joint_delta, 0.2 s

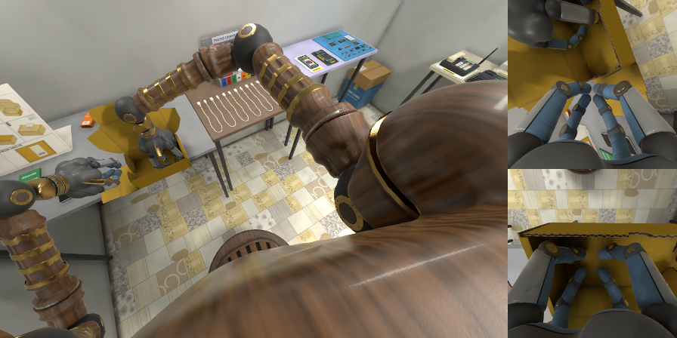R joints 6 93 -110 87 95 -71 31, 638 129 838, -1 -1 -100, 66 75 -1, 38, tips 0 -30 176, 29 0 176, 0 28 176, -29 0 176. L joints 86 31 -73 135 51 -93 38, 610 313 930, 59 -33 -74, -80 -36 -47, 13, tips 0 16 179, 16 0 179, 1 -17 180, -16 0 179. Torso joints 269. Base. Head -26 61. Camera 92 -26 1496, 43 -22 -87, -44 -90 0

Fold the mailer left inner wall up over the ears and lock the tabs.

R506492495504489515497509t500497502i504500502m500505502r497500502 L592453503495553496384499t500500499i500501500m500501500r500500500 B500500500
